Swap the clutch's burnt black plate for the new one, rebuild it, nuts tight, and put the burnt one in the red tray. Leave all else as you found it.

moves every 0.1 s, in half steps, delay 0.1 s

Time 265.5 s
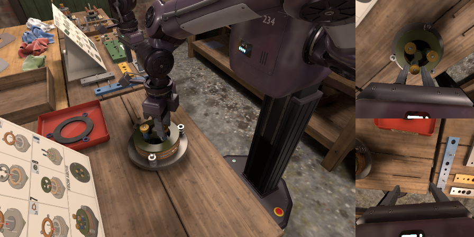C541 R458594434500600500441500581080e493517499 L486607360500600500504500600034e539509313

L502498500500394500500e491524487
L502498500500392500500
L502498500500392500500
L504500499500394500500e496510499
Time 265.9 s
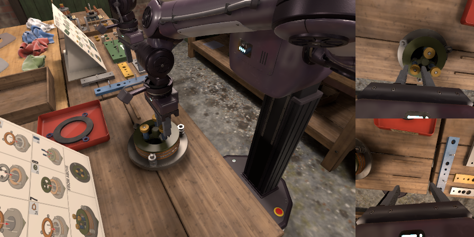C541 R458594434500600500441500581080e493517499 L486607359500600500429500570034e538515310

L504500499500394500500e499498504
L502498500500394500500e496504501
L502498500500394500500e496502503
L502500500500394500500e496502503
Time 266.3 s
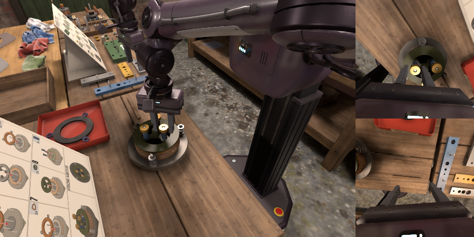C541 R458594434500600500441500581080e493517499 L486607359500600500400500506034e538514310

L504500499500394500500e499498504
L504498499500392500500
L504498499500392500500e498500502
L504500497500394500500e498498502
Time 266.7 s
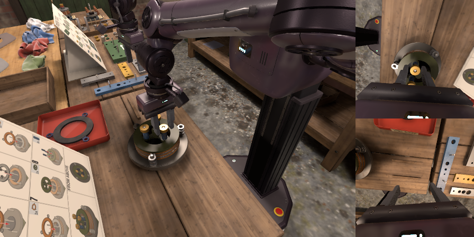C541 R458594434500600500441500581080e493517499 L486607359500600500428500430034e538515310

L502498500500394500500e499496504
L502498500500392500500e496504503
L502498500500402500466
L504500499500444500500
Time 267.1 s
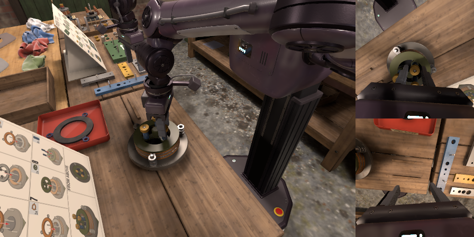C541 R458594434500600500441500581080e493517499 L486607360500600500504500400034e537516310

L504500497500494500500
L504498499500548500500e502486508
L504498499500588500500
L504498499500604500500e505476513
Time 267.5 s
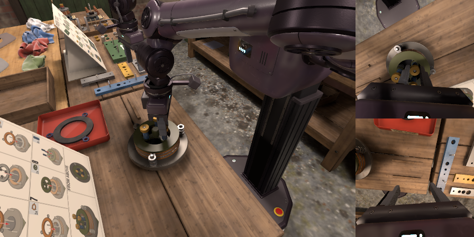C541 R458594434500600500441500581080e493517499 L486607359500600500471500404026e538514311

L504498499500606500500
L504498499500608500500e505476517
L504498499500608500500
L504498501500606500500e506476519
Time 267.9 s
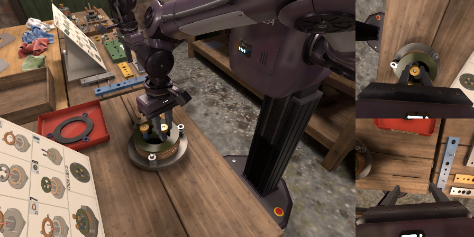C541 R458594434500600500441500581080e493517499 L486607359500600500406500466026e539508314

L504498501500606500500
L504498501500608500500e505476524
L504498501500608500500
L506498501500606500500
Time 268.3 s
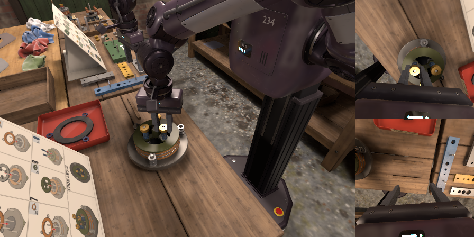C541 R458594434500600500441500581080e493517499 L485607359500600500411500546026e541503318

L506498501500608500500e507476527
L506498499500608500500
L504498499500606500500
L504498499500606500500
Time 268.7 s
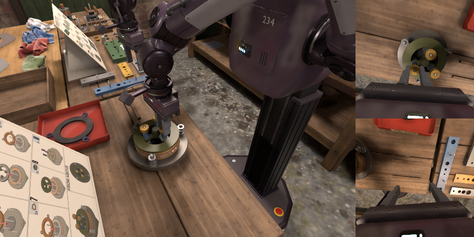C541 R458594434500600500441500581080e493517499 L486607360500600500464500593024e543498323

L504498499500608500500e500488520
L504498499500608500500e498496509
L504498499500606500500e496502503
L504498499500606500500e496504501
